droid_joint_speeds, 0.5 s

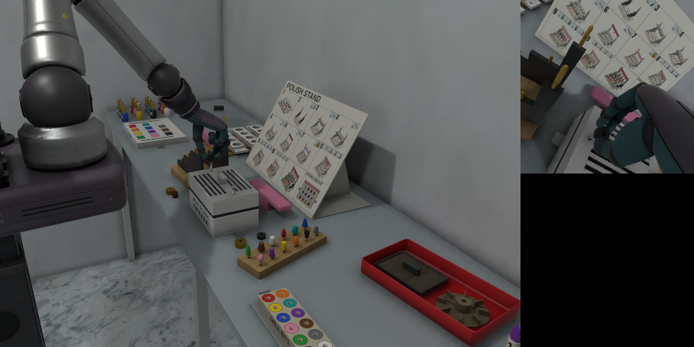R joints -80 45 -49 125 -44 -6 97, 428 205 149, 0 0 -100, 100 -6 0, 14, tips 15 30 124, 24 58 126, 6 60 126, -10 42 57, -22 41 52. Torso joints 749. Base. Camera -23 -860 599, 45 80 -40, 87 -49 1

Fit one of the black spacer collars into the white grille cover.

[-0.05, 0.17, -0.05, -0.01, 0.11, -0.13, 0.02, 1.00, 0.000, 0.000, 0.000, 0.000, 0.000, 0.000, 0.000, 0.000, 0.000, 0.000, 0.000, 0.000, 0.000, 0.000, 0.000, 0.000, 0.000, 0.000, 0.000]
